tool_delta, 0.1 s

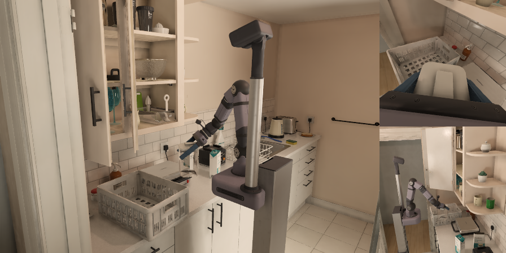R -50 479 1465, -77 63 -11, -16 -2 99, 108. Camera 782, 0 21 98, 100 0 0

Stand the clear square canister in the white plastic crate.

R540479516504501497490
